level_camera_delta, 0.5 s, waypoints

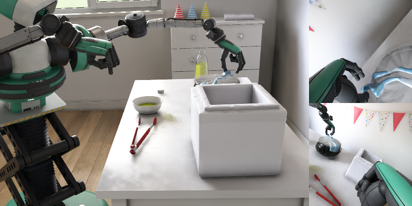R -147 244 970, 24 94 23, 96 -26 4, 0, tips 21 44 80, 17 47 124, 6 44 74, -10 40 67, -22 39 60. L 328 365 1394, 0 100 2, -95 0 32, 35, tips 15 -22 124, 24 -72 125, 6 -72 125, -10 -40 66, -21 -39 60. Camera 524, -1 34 94, 100 4 0

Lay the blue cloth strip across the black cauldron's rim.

R500500500500500500500t500499500i499502501m500500501r500500500l500500500 L505472506500500500501t500501500i500499500m500499500r500500500l500500500
